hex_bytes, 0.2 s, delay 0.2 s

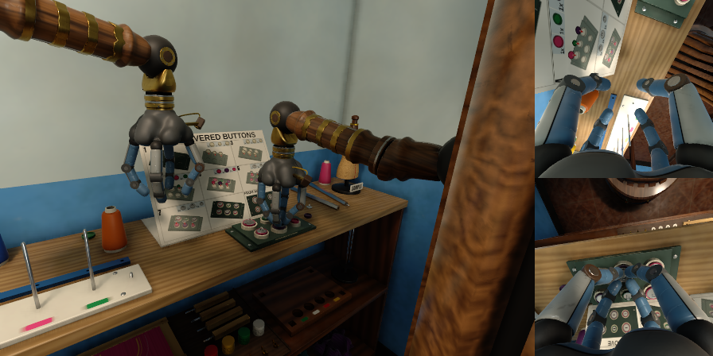R 49 340 732, 0 100 0, -96 0 27, 14, tips 0 -16 179, 17 -1 179, 0 18 179, -20 0 179. L -227 222 617, 0 100 0, 99 0 15, 70, tips 0 45 179, 45 0 179, 0 -45 179, -45 0 179. Base. Camera 392, 1 29 96, 100 -4 0

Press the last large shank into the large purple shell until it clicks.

7F77FD7FF800800800E2480080C7FE7F47FD7F6800800800800800800800800800800800800A49800800800800800800800800800800800800800800800
